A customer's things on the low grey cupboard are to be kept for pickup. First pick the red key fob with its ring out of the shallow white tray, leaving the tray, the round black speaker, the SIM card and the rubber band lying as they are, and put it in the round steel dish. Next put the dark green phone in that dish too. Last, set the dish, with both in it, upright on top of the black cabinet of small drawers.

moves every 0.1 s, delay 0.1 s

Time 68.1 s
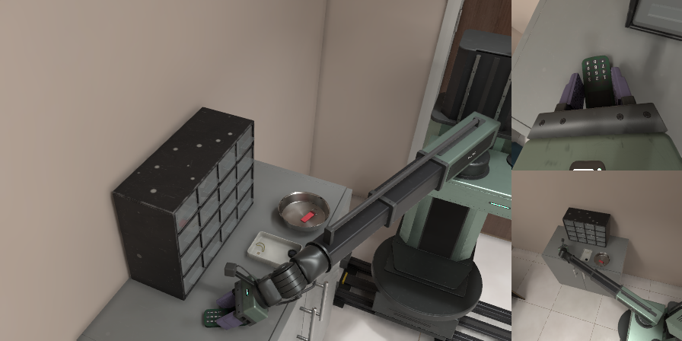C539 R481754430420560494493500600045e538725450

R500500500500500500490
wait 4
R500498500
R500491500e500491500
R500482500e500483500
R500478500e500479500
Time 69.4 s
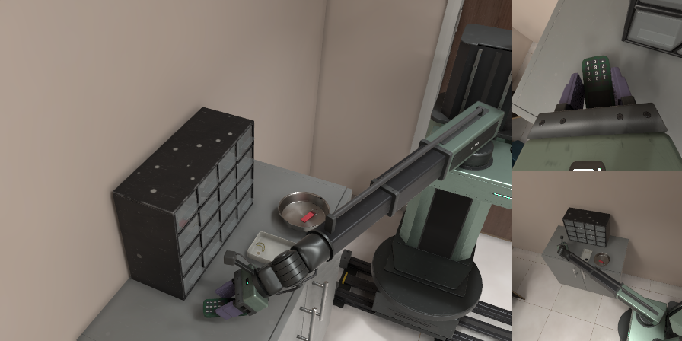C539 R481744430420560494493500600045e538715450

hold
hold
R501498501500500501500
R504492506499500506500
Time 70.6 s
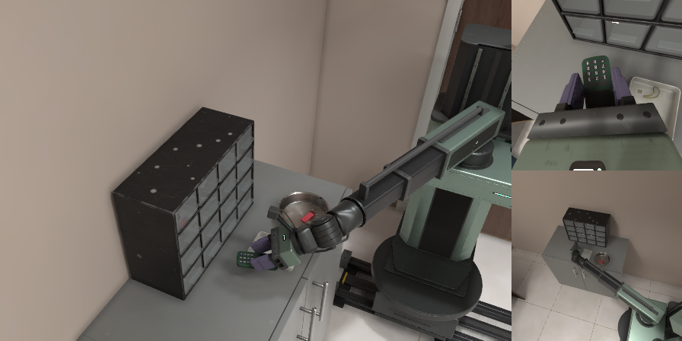C539 R504738467412548501501500600045e565715483

R532501553500504499500
R532501553500504499500
R532500553500504500500
R532500553500504500500
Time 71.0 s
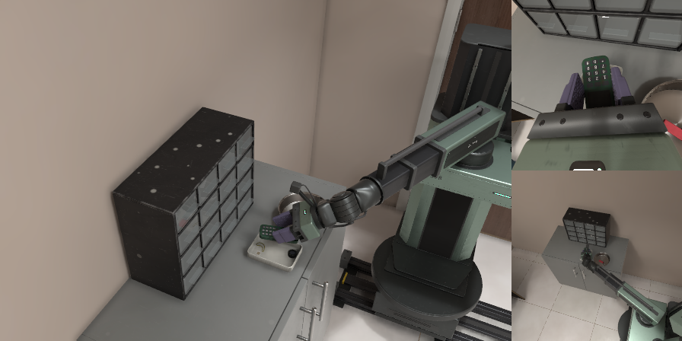C539 R516738488413548505506501600045e577715498

R531501551500504499500
R528501547500504499500
R525500540501503500500
R519500531501502500500
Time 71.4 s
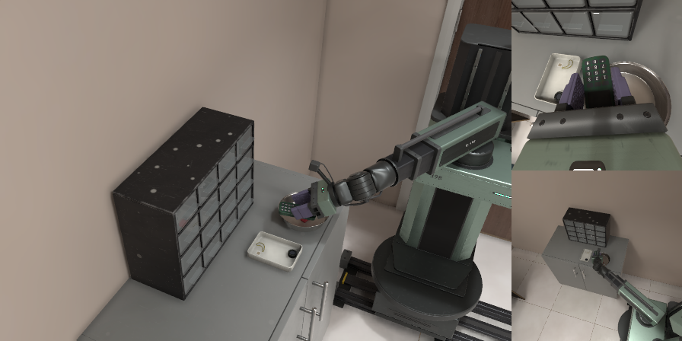C539 R530738509413548509511501599045e591715518

R513501520500502500500
R506501510
hold
hold
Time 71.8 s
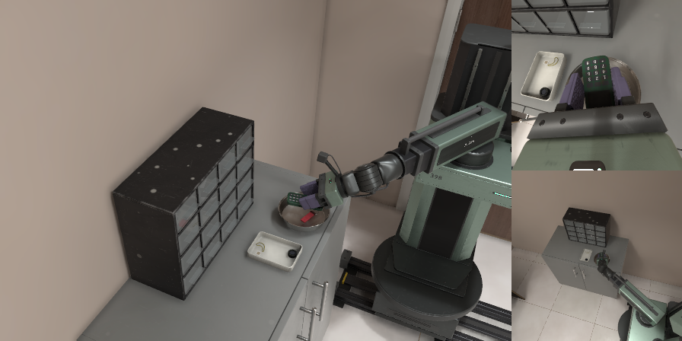C539 R534738517413548511513500599045e597715526

hold
R500504500500500497500
R499509500500500494500
R499512500499500492500
R499513500499500491500
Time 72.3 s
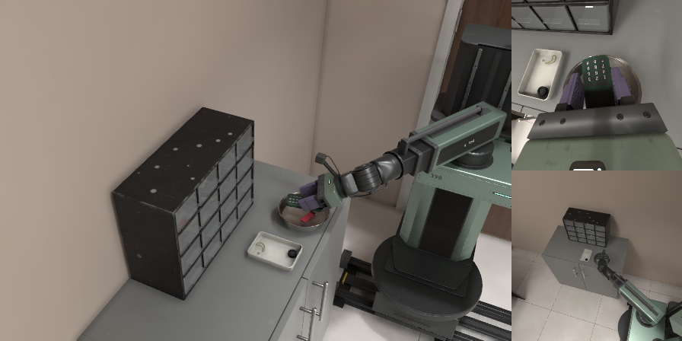C539 R534740517415552511513500599045e596715526

R499513500499500490500
R499513500499500490500
R499512500498500491500
R499510500498500492500
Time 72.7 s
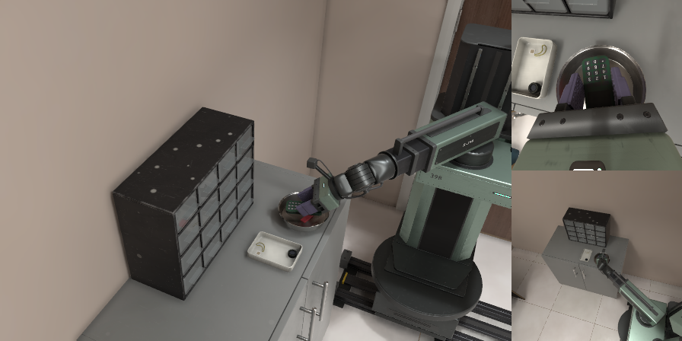C539 R534746517424564510513499599045e592715526

R499508500499500493500
R500506500500500495516
R500503500
R500502500500500499500
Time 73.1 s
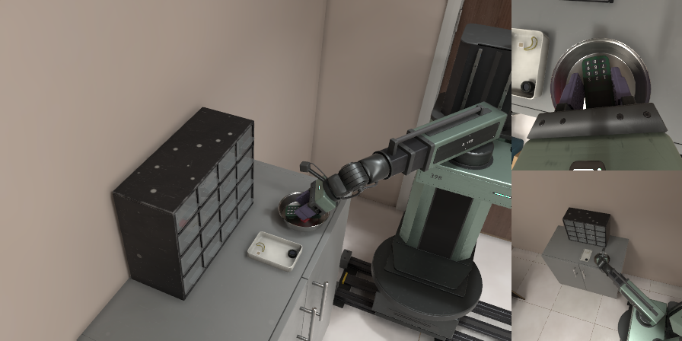C539 R533749517430571509513500599045e588715526

hold
hold
R500500500
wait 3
R500495500501500504500
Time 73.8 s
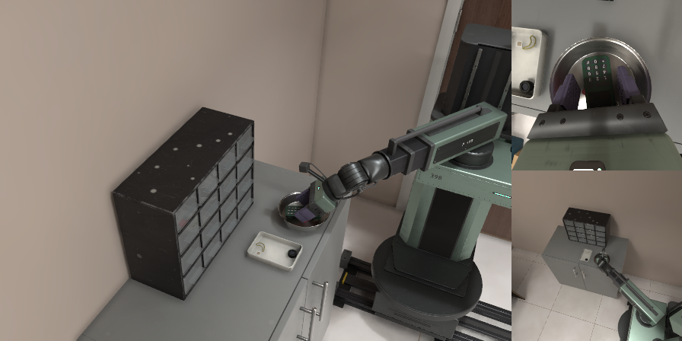C539 R533750517431572509513500599061e588715526

R500489500502500509500
R501482496504500513500
R501477491507500516500
R498478480511498514500
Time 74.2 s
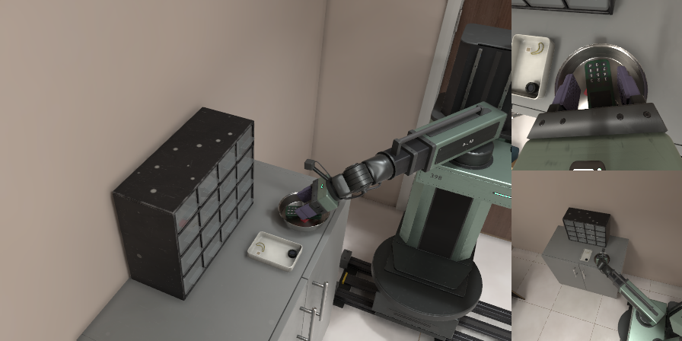C539 R533744516421560513513497599061e594715523

R495482470515498510465
R494486467516499506500
R495489469515499504500
R497492476512499502500
